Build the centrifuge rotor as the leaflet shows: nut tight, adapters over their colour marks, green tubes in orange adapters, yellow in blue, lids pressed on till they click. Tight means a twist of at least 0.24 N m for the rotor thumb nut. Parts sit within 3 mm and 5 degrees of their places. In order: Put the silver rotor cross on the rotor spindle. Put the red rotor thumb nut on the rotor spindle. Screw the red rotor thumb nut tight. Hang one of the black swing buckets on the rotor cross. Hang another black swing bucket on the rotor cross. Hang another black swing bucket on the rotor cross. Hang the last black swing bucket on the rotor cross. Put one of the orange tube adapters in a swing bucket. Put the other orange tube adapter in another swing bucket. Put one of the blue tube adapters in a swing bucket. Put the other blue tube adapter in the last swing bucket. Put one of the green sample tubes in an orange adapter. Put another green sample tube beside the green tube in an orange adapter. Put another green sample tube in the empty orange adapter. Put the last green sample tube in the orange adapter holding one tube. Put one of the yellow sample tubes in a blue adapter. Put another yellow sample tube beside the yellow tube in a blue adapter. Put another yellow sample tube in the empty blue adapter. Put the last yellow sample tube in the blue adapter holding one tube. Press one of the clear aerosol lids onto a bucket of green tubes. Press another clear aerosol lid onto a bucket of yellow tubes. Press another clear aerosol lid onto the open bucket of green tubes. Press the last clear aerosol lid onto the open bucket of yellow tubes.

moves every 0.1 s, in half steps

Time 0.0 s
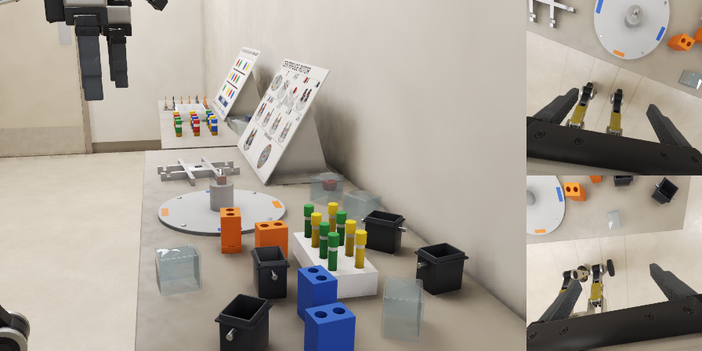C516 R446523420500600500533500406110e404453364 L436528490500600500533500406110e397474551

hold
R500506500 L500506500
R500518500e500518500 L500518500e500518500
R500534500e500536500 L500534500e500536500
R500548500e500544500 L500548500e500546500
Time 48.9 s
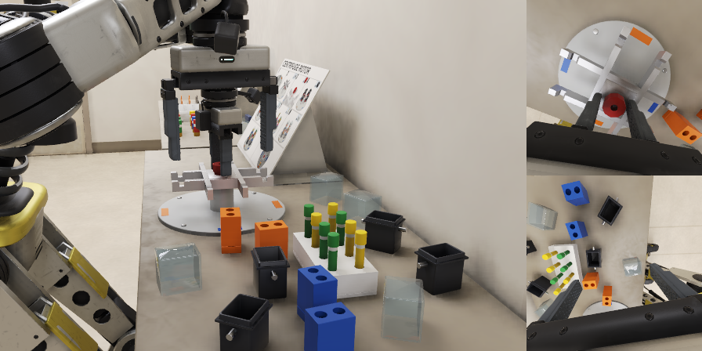C516 R488541411500600500408500462110e452513355 L481572501500600500551500414042e464502569

L500500500500398500500e498490502
L500500500500398500500
L500500500500400500500
L500500500500400500500
L500500500500398500500
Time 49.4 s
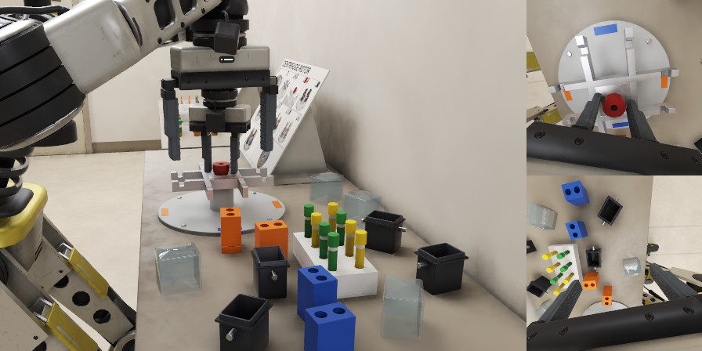C516 R488541411500600500408500462110e452513355 L481572501500600500600500492042e464501569

L500500500500398500500
L500500500500398500500
L500500500500398500500e500490496
L500500500500400500500
L500500500500410500500
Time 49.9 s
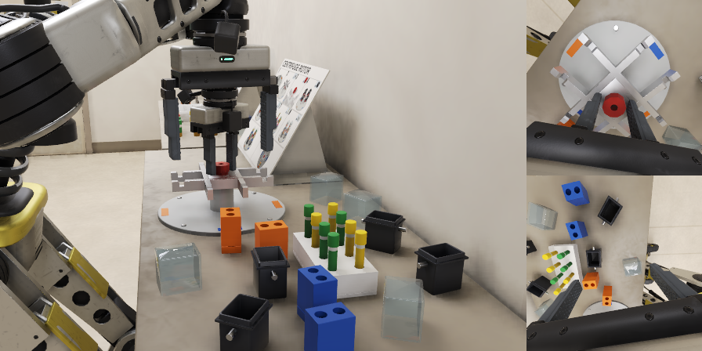C516 R488541411500600500408500462110e452513355 L481572501500600500564500577042e464499569

L500500500500436500500
L500500500500464500480
L500500500
hold
L500500500500500500500
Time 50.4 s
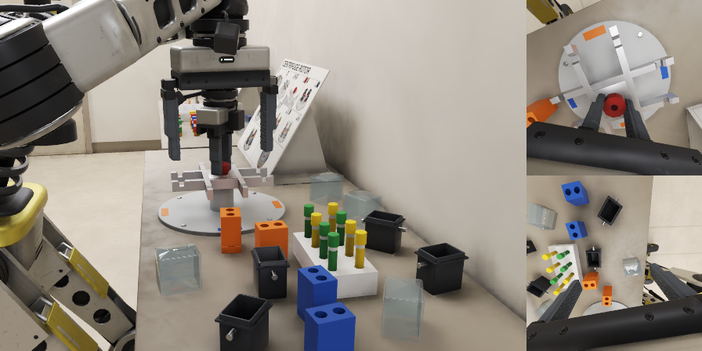C516 R488541411500600500408500462110e452513355 L481572501500600500537500593031e464499569

L500500500500514500500
L500500500500552500500
L500500500500584500500
L500500500500596500500e500500500
L500500500500598500500
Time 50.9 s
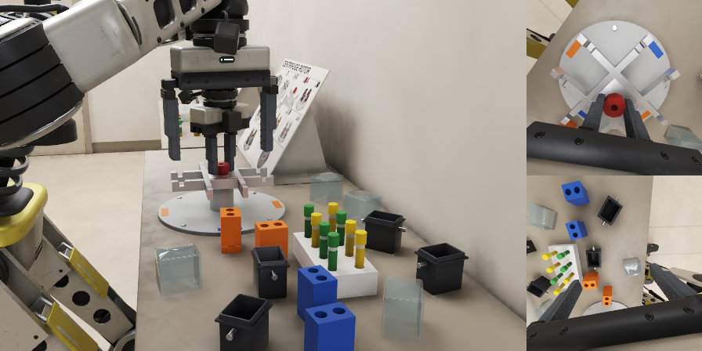C516 R488541411500600500408500462110e452513355 L481572501500600500579500562031e464500569

L500500500500598500500
L500500500500596500500
L500500500500596500500
L500500500500598500500e500500502
L500500500500598500500
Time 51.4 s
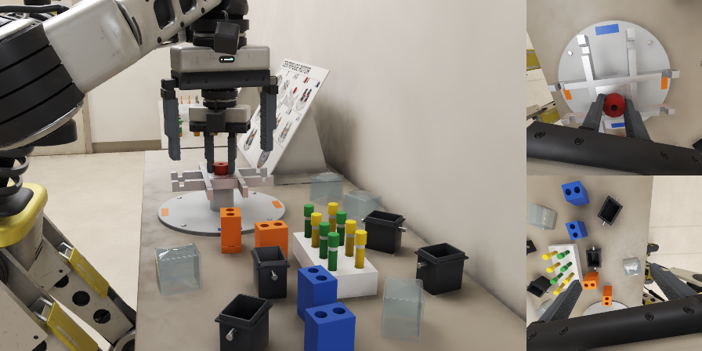C516 R488541411500600500408500462110e452513355 L481572501500600500597500476031e465501569

L500500500498596500500
L500500500498596500500
L500500500500598500500
L502500500500598500500e500498500
L502500500498596500500
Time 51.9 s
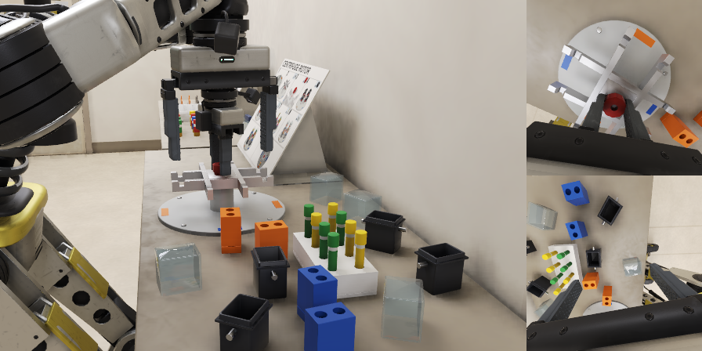C516 R488541411500600500408500462110e452513355 L481573501500600500540500408031e465502569

L502500500498596500500
L502500500500590500500
L502500500500570500500
L502500500498554500500
L500500500498548500500
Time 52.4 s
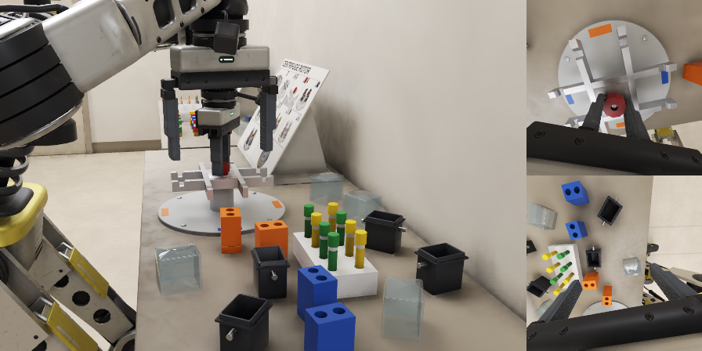C516 R488541411500600500408500462110e452513355 L481573501500600500469500405031e464504570

L500500500500542500500
L500500500500532500500
L502500500500522500500
hold
L500500500500506500500
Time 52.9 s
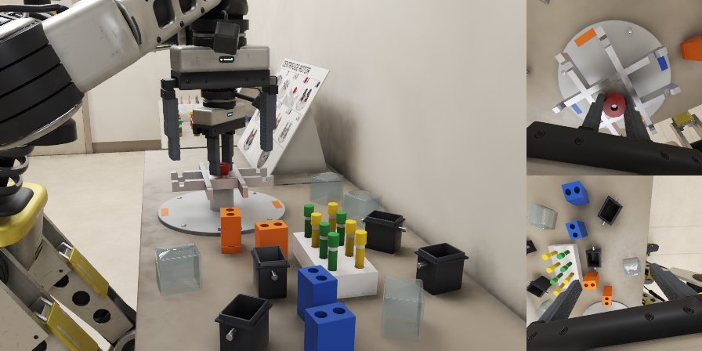C516 R488541411500600500408500462110e452513355 L481573501500600500448500415031e464504570

hold
hold
R506506505500502500500 L500500500500504500515
R513516507500504500479 L500496500
R525538514500508500500 L500474500e496478504
R534562519500512500471 L500450504500498500500
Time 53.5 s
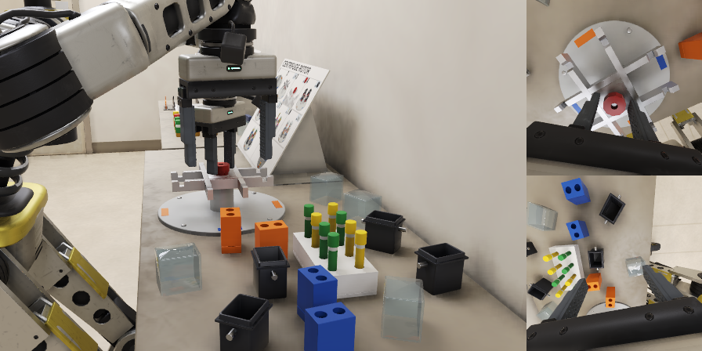C516 R491545413500600500406500465089e454514356 L481570501500600500446500416046e464502570

R540582524500518500500 L496444524500486500500
R544594526500524500500 L489452551500470500500
R544596526500524498500 L480460585500448500500
R538588522500520498500 L474468606500428502500
R527568514500514498500 L474478612500420502500e406494586
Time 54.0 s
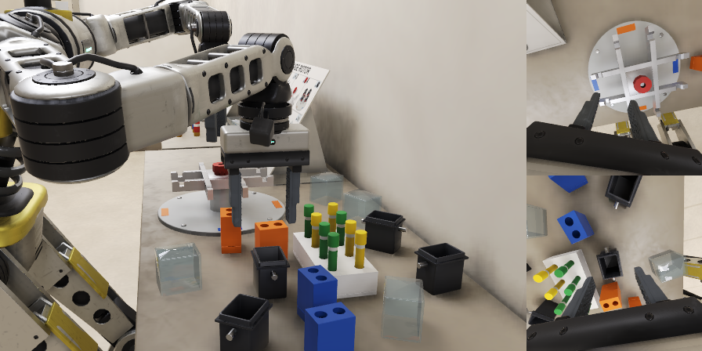C516 R502569419499600500401499483064e462523361 L477558518500600500481500402046e451497585

R515546507500508498500 L474484610500416500500e401498573
R508524505 L474486606502416500500
L476488604502416502500
L476488606500416502500
L474486610500416500500
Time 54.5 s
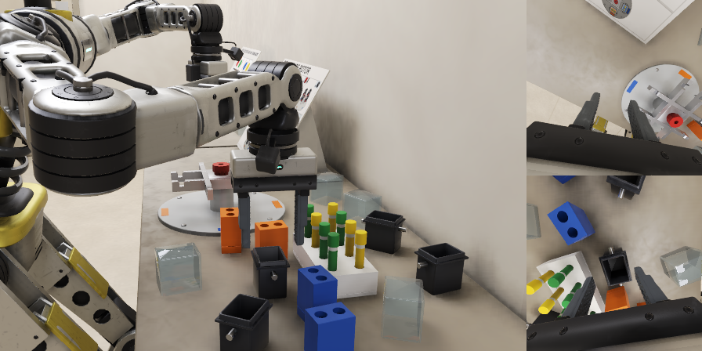C516 R504576421500600500401500487064e463525362 L470554547500600499557499418046e423500602

L474488614502422500500
L476492612502432500500
L480502587502452500500
L487508557502472500500
L495508528
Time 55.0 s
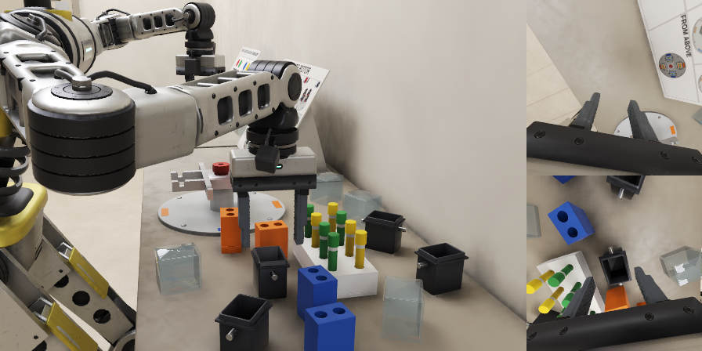C516 R504576421500600500401500487064e463525362 L464553572501600500591499458046e401507606

hold
L500502500500500502500
L500500500
L500500500500500500500
R498502498
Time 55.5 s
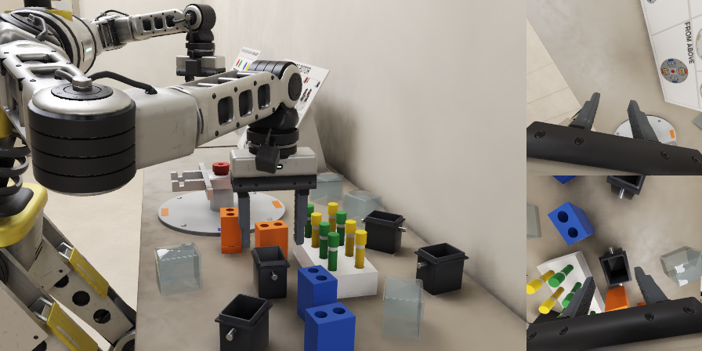C516 R504576421500600500401500487064e463525362 L464553573500600500591500459046e401508607

R496508496500498500500
R493516493500494500500
R494520495
R498522498
R500524500
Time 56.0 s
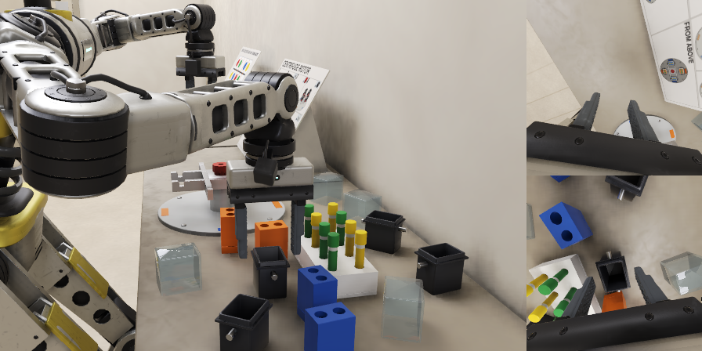C516 R503580420500600500401500484064e461526361 L464553573500600500591500459046e401508606

R500526502
R500520502
R500510500500500500460
R500504500500500500460
R500502500500500500460
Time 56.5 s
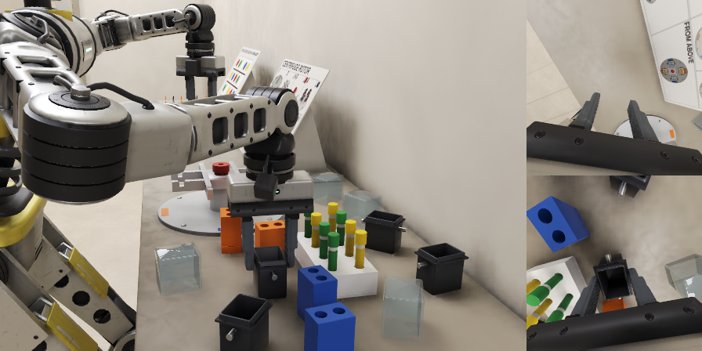C516 R503584420500600500401500484045e461527361 L464553573500600500591500459046e401508606

R500500500500500500490
R500496500500502500490
R500474500500506500490
R500444502500514500500
R497416512500530500500
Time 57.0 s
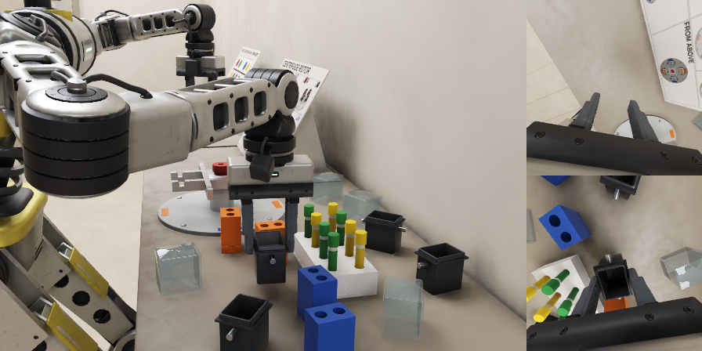C516 R503576420500600500400500492045e461526361 L464553573500600500591500459046e401508606

R492400525500544500500
R488404543498552500500e542482526
R482422561498558502500e556486541
R476450584500564502500e564482550
R471476600500570500500e567474560
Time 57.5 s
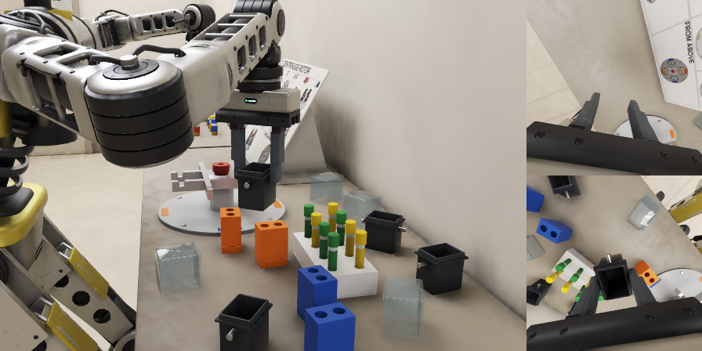C516 R498556437500600500410500545045e473521370 L464554573500600500591500459046e401508606

R468494608500574500500e566470568
R466506611502576500500e563478580
R466510613502576500500e560492592
R465510615500572500500
R466514611500562500500
